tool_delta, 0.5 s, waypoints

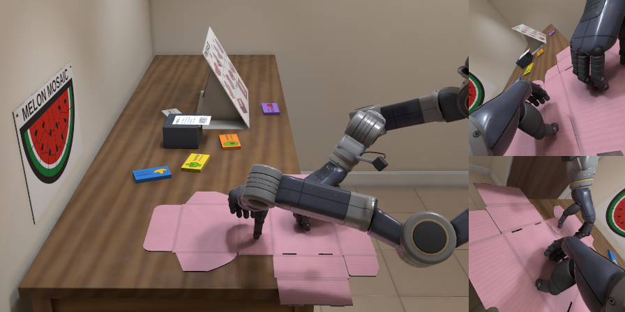R 195 667 1067, 0 100 -1, -91 -1 -41, 52, tips 15 14 125, 21 82 126, 4 80 125, -12 81 122, -27 83 109. L 40 652 1035, -4 98 21, 16 21 -96, 52, tips 15 -13 124, 21 -80 125, 4 -80 125, -12 -81 122, -28 -83 110. Base. Camera 1464, 0 42 91, 100 1 0

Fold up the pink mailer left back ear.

R480505454495501496499t501500500i500498500m501501501r500500500 L511485431498500492501t500500500i500500500m500501500r500500500l500500500 B500500500
